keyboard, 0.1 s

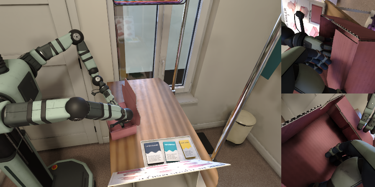R -107 784 690, 2 100 -4, -35 5 94, 57, tips 12 5 104, 18 74 105, 3 75 105, -10 75 102. L -156 719 810, 54 84 7, -31 12 94, 54, tips 11 -6 104, 18 -73 105, 4 -71 105, -11 -72 102. Base. Camera 1661, 1 60 80, 100 -1 0

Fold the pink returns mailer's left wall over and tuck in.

R> z5 L> f7 w1 j1 x7 thumb 0 -5 0 index 0 4 0 middle 1 2 0 ring 0 4 0
